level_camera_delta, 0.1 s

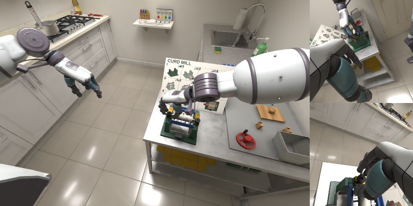R 76 511 384, 0 100 0, -76 0 65, 36, tips 21 30 153, 33 86 155, 9 87 154. L -309 413 421, 0 100 1, -100 0 7, 50, tips 21 -9 153, 21 -106 155, 9 -54 92. Base. Camera 1545, 0 75 66, 100 0 0

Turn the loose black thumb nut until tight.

R501500501500500500498t500502500i500498500m500499500 L500500500500500500501t500500500i500500500m500500500 B500500500
